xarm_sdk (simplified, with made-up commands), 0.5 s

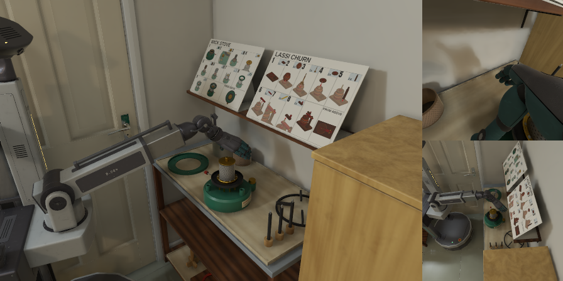R 791 62 184, 34 36 -87, 74 -67 1, 93, tips 15 -21 117, 21 112 114, 4 113 118, -12 114 114, -28 109 93. Base. Camera 290 -1097 845, 28 86 -43, 95 -33 -3
arm.set_servo_cartesian([791.0, 61.9, 183.7, 179.2, -29.9, 48.5])
arm.set_gripper_position(850)
arm.move_thumb(15.0, -20.7, 116.5)
arm.move_index(21.0, 111.7, 114.2)
arm.move_middle(3.9, 113.1, 118.4)
arm.move_ring(-12.3, 113.7, 114.4)
arm.move_little(-28.1, 109.4, 92.8)
base.move(0.0, 0.0, 0.0)

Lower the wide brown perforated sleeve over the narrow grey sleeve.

arm.set_servo_cartesian([834.2, 125.9, 95.3, 176.6, -36.0, 53.0])
arm.move_thumb(15.0, -17.9, 118.1)
arm.move_index(21.5, 111.6, 114.3)
arm.move_middle(3.9, 113.6, 118.5)
arm.move_ring(-12.3, 113.4, 114.6)
arm.move_little(-28.2, 109.1, 92.7)
base.move(0.1, 0.0, 0.0)
